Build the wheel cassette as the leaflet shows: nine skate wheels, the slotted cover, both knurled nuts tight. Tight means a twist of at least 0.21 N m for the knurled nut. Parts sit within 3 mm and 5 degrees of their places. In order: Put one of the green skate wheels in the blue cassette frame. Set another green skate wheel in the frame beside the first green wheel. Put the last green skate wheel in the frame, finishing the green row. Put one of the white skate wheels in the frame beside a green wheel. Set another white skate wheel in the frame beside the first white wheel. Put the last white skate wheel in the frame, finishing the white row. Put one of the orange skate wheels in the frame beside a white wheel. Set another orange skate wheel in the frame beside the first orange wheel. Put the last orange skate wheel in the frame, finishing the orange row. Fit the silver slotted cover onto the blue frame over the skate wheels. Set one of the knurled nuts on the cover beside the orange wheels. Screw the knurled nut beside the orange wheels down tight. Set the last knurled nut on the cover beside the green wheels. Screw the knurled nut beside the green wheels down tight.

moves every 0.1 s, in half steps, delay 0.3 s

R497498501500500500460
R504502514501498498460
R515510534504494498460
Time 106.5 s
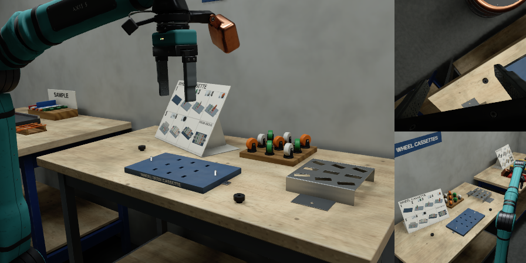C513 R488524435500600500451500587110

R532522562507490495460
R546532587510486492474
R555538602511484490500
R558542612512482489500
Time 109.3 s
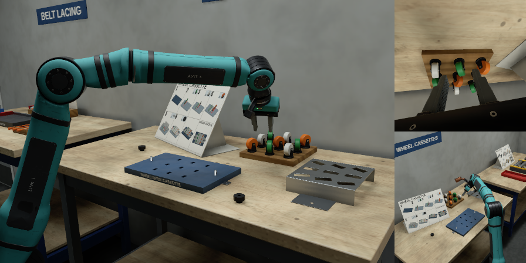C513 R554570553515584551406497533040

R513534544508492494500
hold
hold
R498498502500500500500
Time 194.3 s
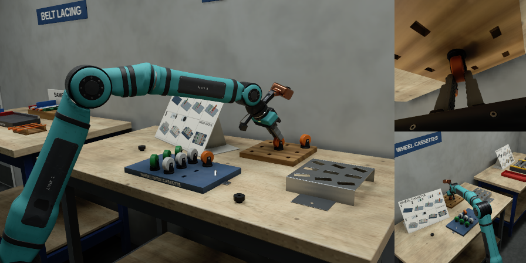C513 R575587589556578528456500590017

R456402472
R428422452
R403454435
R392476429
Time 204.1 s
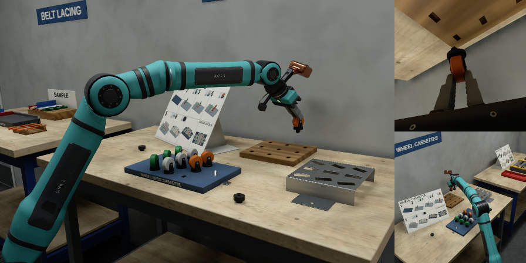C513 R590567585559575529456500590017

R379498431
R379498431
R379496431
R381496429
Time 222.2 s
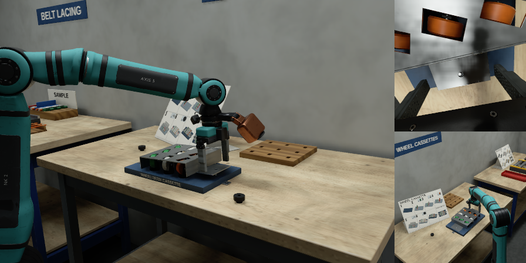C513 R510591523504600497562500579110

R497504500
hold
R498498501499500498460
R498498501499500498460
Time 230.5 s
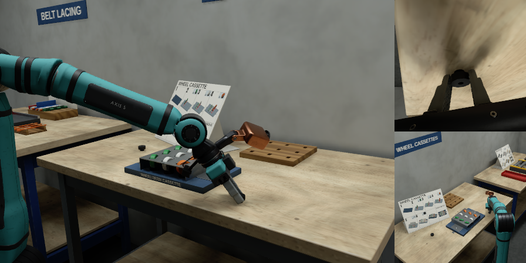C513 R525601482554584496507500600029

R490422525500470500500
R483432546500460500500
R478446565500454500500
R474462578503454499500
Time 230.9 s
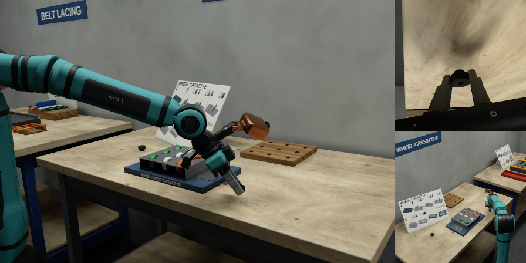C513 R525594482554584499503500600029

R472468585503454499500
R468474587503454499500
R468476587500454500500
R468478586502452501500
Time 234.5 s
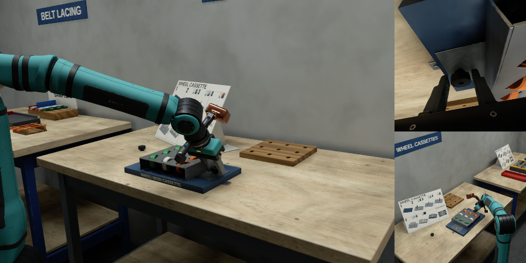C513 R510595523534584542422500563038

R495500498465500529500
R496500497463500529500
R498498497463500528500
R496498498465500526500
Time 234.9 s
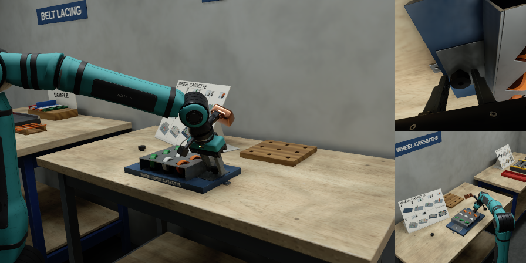C513 R510595523524592530422500562038

R496496498468500524500
R496496498475496520500
R497496500484464512500
R497498500492428506500
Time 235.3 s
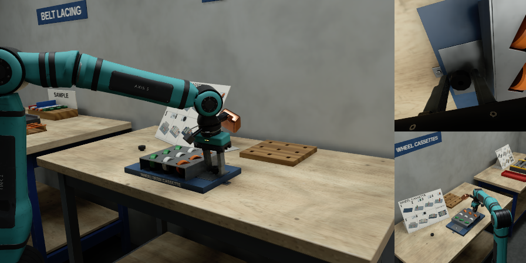C513 R510596523508599510422500563038

R497498500497398502500
R497498499500388500500
R498498501500386500500
R498498500500388500500
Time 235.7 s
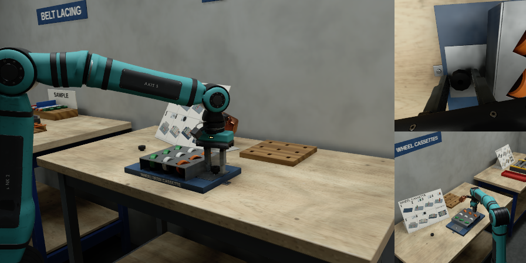C513 R510595523500600500409500541038

R498498500500398500500
R498498500500412500500
R498498499500442500500
hold
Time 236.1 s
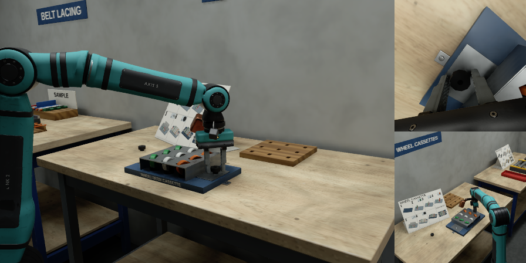C513 R510595523500600500403500475038

R497496501500492500500
hold
hold
R497498501500500500489
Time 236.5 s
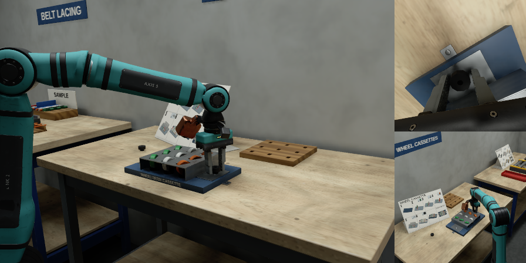C513 R510596523500600500417500445038

hold
hold
hold
R498498499500506500494
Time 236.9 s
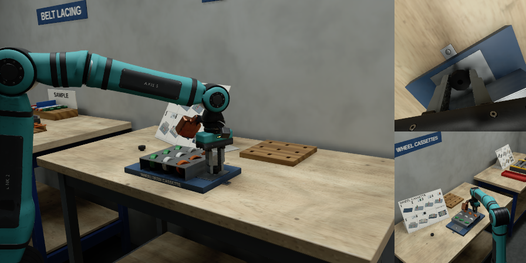C513 R510595523500600500417500445031

R498498499500542500500
R498498499500584500500
R498498499500620500500
R498498499500632500500
R498498500500636500500
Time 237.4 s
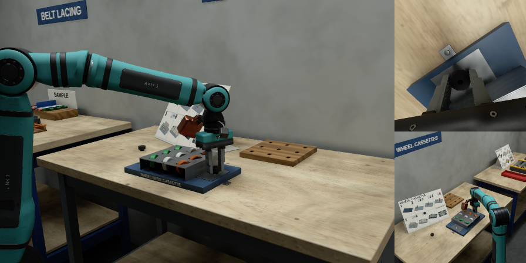C513 R510595523500600500411500455031

R498498500500636500500
R498498500500636500500
R498498501500636500500
R497498500500636500500
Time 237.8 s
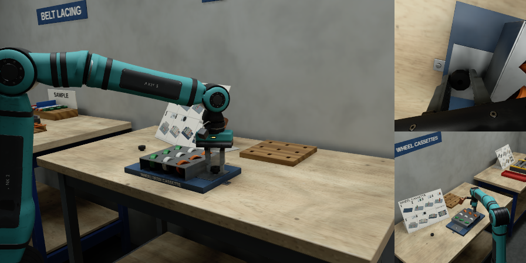C513 R510595523500600500405500531031

R497498500500636500500
R498498499500636500500
R498498499500636500500
R498498500500636500500
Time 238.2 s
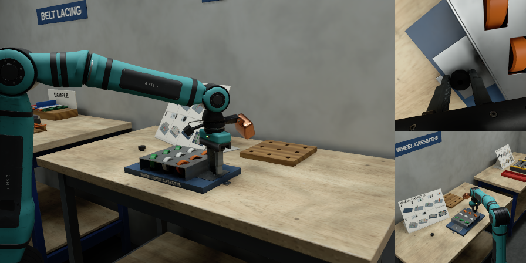C513 R510595523500600500457500590031

R498498500500636500500
R498498501500636500500
R498498501500636500500
R497498500500636500500
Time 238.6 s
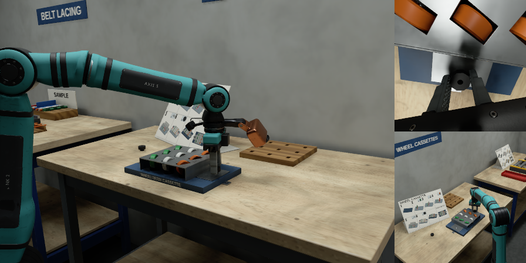C513 R510595523500600500536500593031

R497498500500636500500
R498498499500636500500
R498498499500636500500
R498498500500636500500
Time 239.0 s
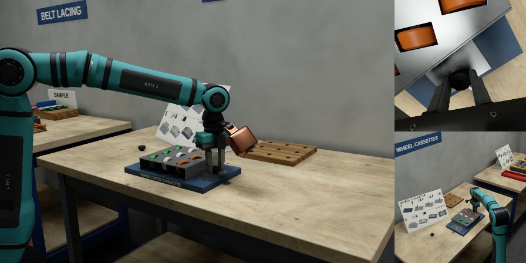C513 R510596523500600500593500538031

R498498500500634500500
R498500501500622500500
R498500501500604500500
R497498500500568500500
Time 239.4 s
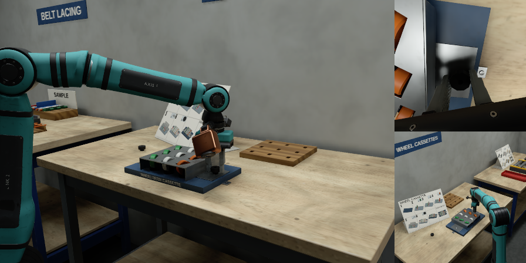C513 R510596523500600500591500458031

R497498500500534500510
R498498499500510500507
hold
hold
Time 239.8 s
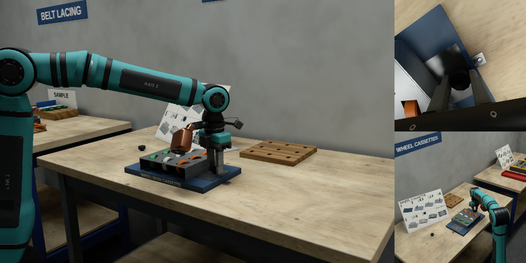C513 R510596523500600500554500416031

R497498501500494500500
R497498501500458500500
R497498501500414500500
R497498500500378500500
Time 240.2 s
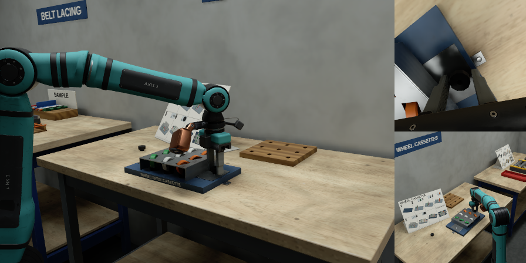C513 R510596523500600500553500415038

R499498501500364500500
R498498501500362500500
R498496501500362500500
R498496498500362498500
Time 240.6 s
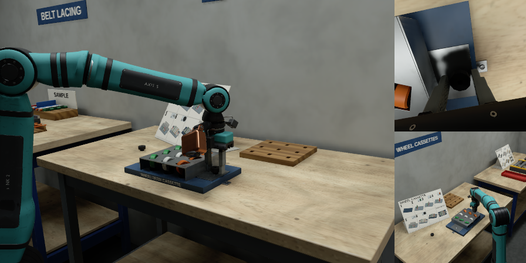C513 R510596523500600500587500450038

R498496500500360498500
R498498500500360498500
R497498501500362500500
R498498499500362500500
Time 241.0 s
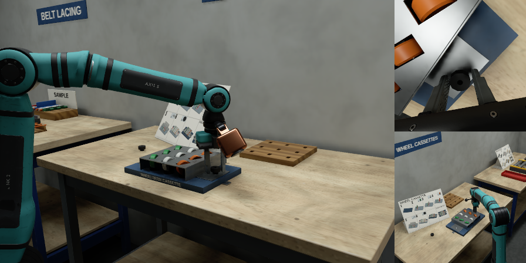C513 R510596523500600500595500531038

R497498500501362499500
R497498499502362499500
R498498501502362499500
R498496500500362500500
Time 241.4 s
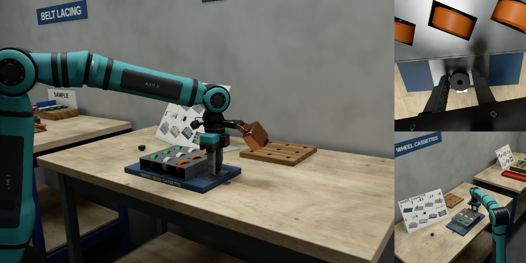C513 R510596523499600499542501591038

R498498500500362500500
R498496499500362500500
R498498499502362501500
R497498500502362501500
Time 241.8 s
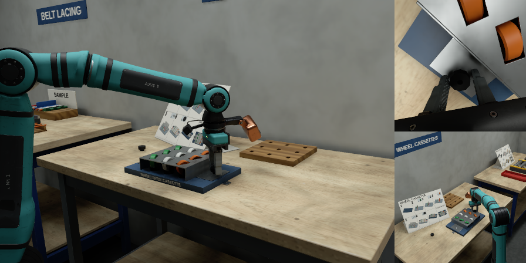C513 R510596523500600500461500592038

R497498500501362502500
R498498501502362499500
R498496500502362500500
R498498500500362500500
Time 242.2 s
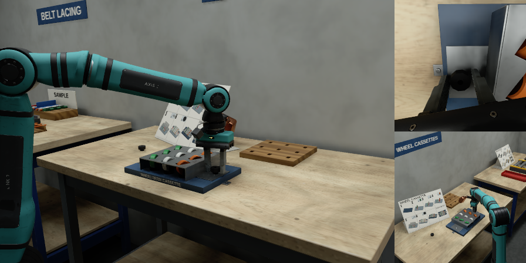C513 R510596523500600500406500534038

R498498500500362500500
R498498499500362500500
R498498499500364500500
R497496500499376501500
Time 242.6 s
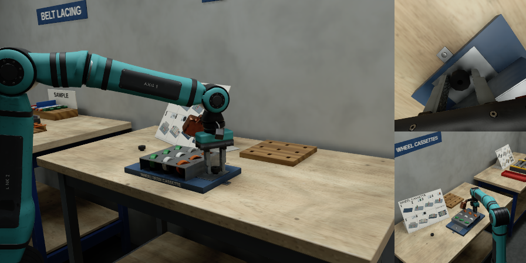C513 R510596523500600500411500454038

R498496501498394501500
R498498501498430501500
R498498500500464500500
hold
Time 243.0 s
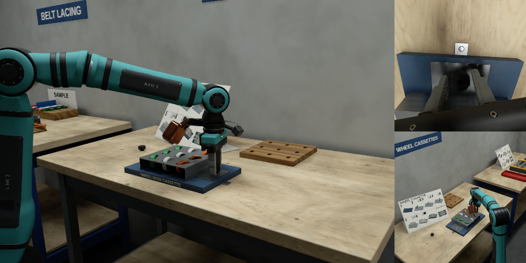C513 R510596523500600500470500405038

hold
hold
R498498500500502500489
hold
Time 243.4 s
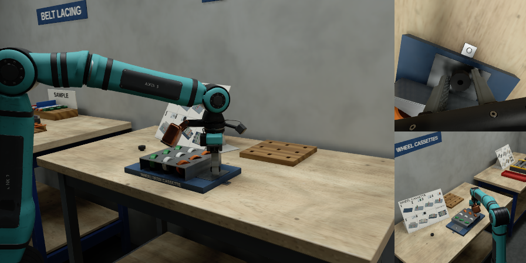C513 R510596523500600500493500400038

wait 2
R498498500500504500495
R498498500500542500500
R498498500500586500500
R498498500500622500500
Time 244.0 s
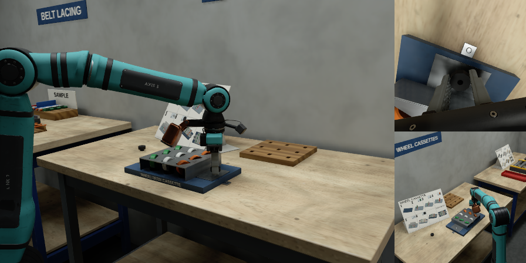C513 R510596523499600500493500400031

R498498501500634500500
R498498501500638500500
R497498500500638500500
R497498500500638500500
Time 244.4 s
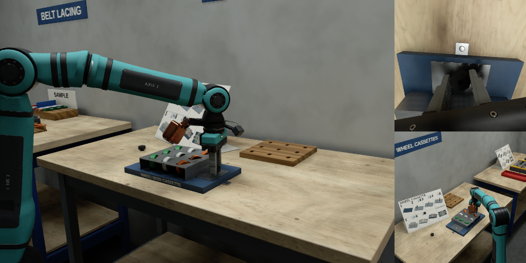C513 R510596523500600500454500411031

R498498499500638500500
R498498499500640500500
R498498500500640500500
R498498500500640500500
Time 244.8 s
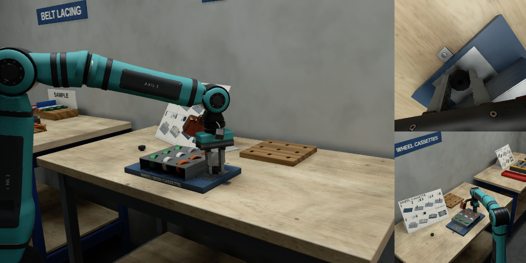C513 R510596523500600500404500473031

R498498501500638500500
R498498501500638500500
R497498500500638500500
R498498499500638500500
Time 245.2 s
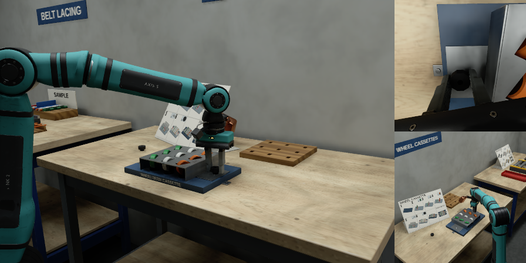C513 R510596523500600500415500553031

R498498499498638499500
R498498500498638500500
R498498500498638500500
R498498500500640500500
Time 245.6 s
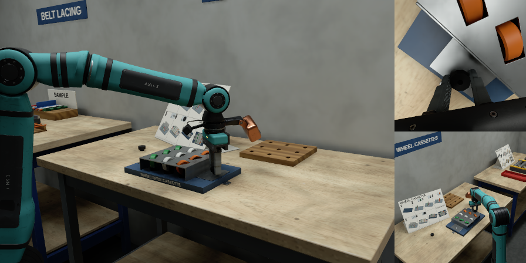C513 R510596523500600500482500598031

R498498501500640500500
R497498500498640501500
R497498500499638502500
R498498499499638502500
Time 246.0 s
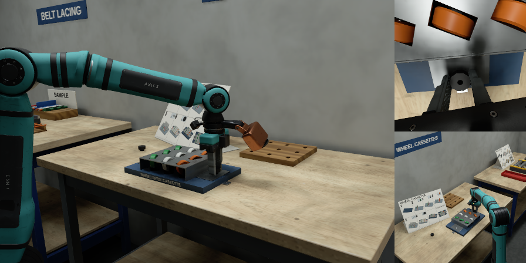C513 R510596523500600500560500580031

R498498499500638500500
R498498500500638502500
R498498500500636502500
R498498501501624502500
